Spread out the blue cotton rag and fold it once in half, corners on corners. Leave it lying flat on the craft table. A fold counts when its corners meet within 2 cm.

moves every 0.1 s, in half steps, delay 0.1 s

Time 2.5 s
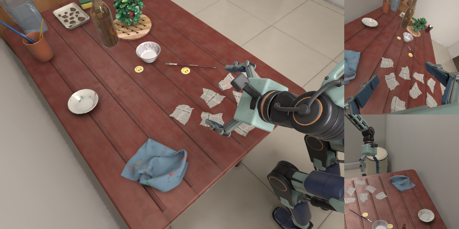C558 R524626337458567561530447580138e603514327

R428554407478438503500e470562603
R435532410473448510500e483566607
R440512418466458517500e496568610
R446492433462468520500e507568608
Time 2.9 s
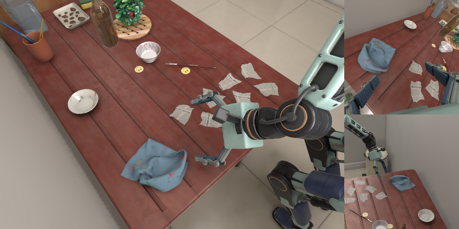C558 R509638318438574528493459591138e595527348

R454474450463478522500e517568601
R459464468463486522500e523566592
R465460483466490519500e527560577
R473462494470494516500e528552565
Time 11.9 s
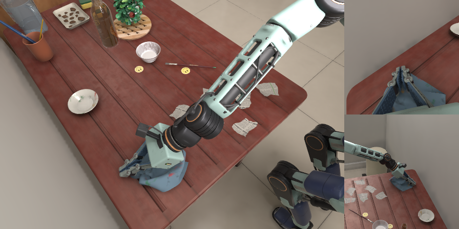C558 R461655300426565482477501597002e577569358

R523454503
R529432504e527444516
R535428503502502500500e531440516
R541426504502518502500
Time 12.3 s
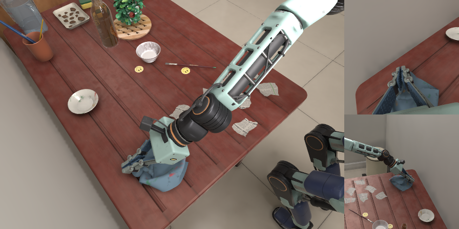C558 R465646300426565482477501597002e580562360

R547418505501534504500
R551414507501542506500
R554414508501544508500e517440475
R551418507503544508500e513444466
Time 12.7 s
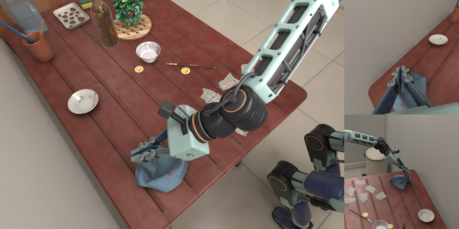C558 R475629302422563498497500600002e586549360

R552414509503546506500e512442454
R552414509501546506500e511444448
R550416507501544506500e509450448
R537422505503532506500e512458460
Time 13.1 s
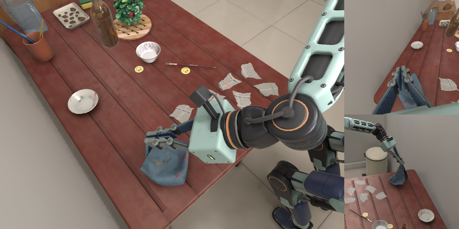C558 R487611304423559524529500596002e590536352

R523432503502518502500e517466475
R515436504e521470489
R510436501500504500500e523472495
R506442501e522478497
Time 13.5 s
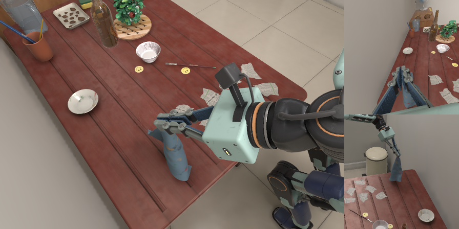C558 R493595304426557536544500590002e594528347

R504450499e518482495
R502472500
R500492500
hold
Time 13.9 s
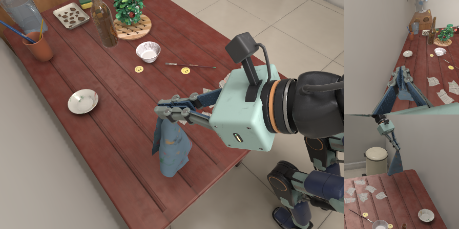C558 R495585304427557536544500590002e598524347

hold
hold
hold
hold
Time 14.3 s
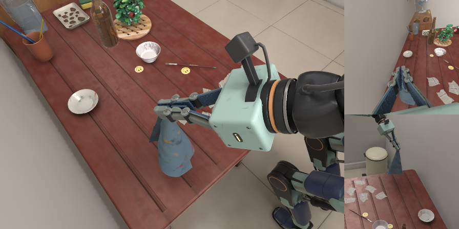C558 R494585304427557537544500590002e598524347

hold
hold
hold
hold
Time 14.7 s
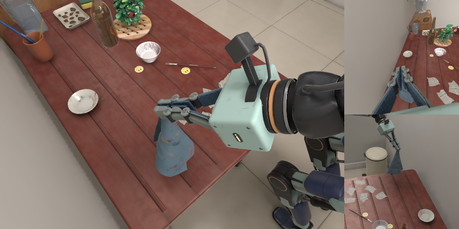C558 R494585304426557537544500590002e598524347

hold
hold
hold
hold
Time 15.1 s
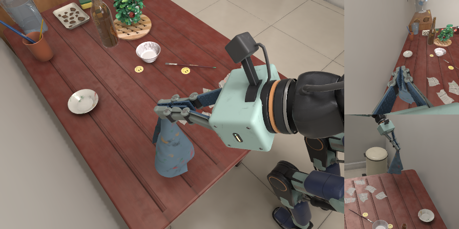C558 R494585304426557537544500590002e598524347

hold
hold
hold
hold
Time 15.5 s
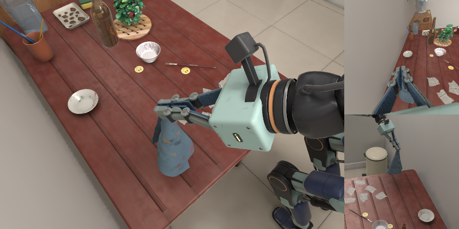C558 R494585304426557537544500590002e598524347

hold
hold
hold
hold
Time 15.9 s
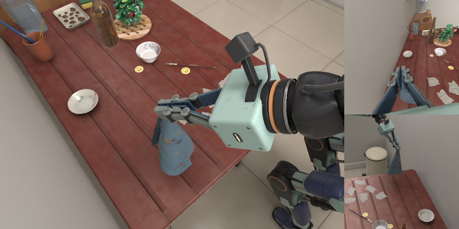C558 R494585304426557537544500590002e598524347

hold
hold
hold
hold
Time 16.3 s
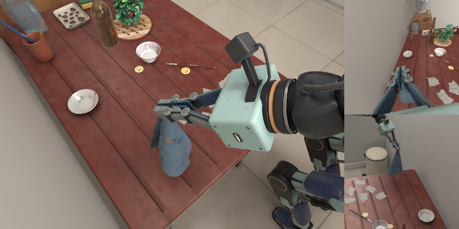C558 R494585304426557537544500590002e598524347

hold
hold
hold
hold
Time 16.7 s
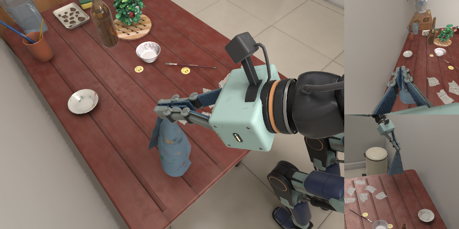C558 R494585304426557537544500590002e598524347

hold
hold
hold
hold
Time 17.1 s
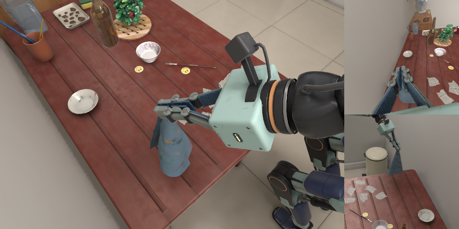C558 R494585304426557537544500590002e598524347

hold
hold
hold
hold
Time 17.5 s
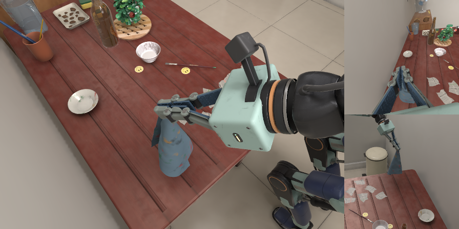C558 R494585304426557537544500590002e598524347

hold
hold
hold
hold
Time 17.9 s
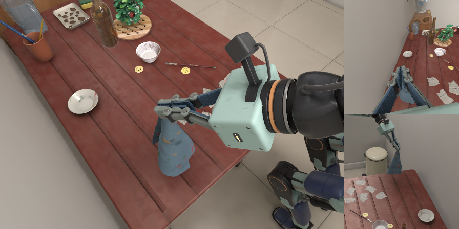C558 R494585304426557537544500590002e598524347

hold
hold
hold
hold
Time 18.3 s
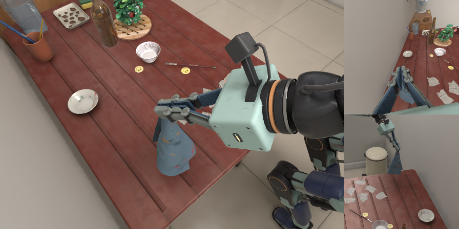C558 R494585304426557537544500590002e598524347

hold
hold
hold
hold
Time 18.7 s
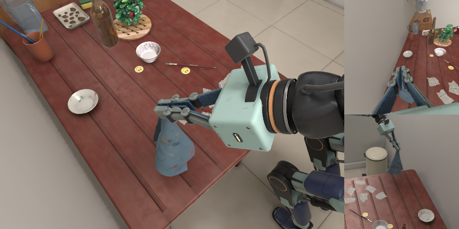C558 R494585304426557537544500590002e598524347

hold
hold
hold
hold
hold
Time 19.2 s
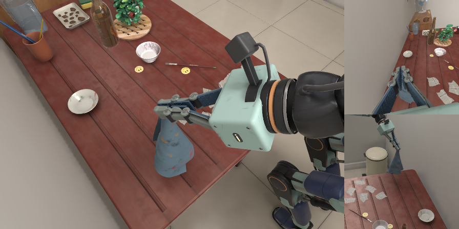C558 R494585304426557537544500590002e598524347

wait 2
R419500544499500506500e476530514
R339498588494500513500e451564521
R303506607489500520500e439584523
R329506591489498524500e444584516
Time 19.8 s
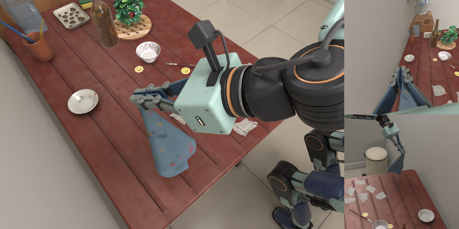C558 R477585313425555536545503589002e592531348

R436542535499498508500e471546508
R542588480508498489500e492512501
R595632446509498477500e494510501
R605676446502500469500e482530501
